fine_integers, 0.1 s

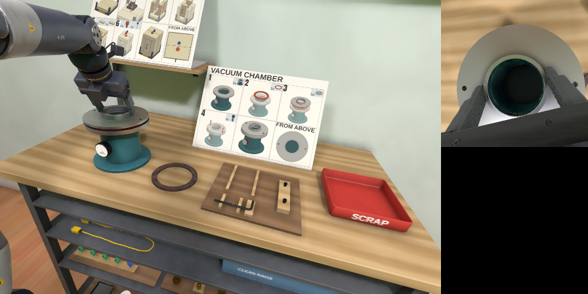R 566 28 165, 49 -1 -87, -2 -100 0, 80. Base. Camera -45 -267 405, 88 -2 -48, 2 -100 8
56638,2773,16494,30327,-335,7885,7985,0,0,0

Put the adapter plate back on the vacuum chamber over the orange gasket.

56574,2739,16298,30324,-333,7877,9385,8,-15,-1
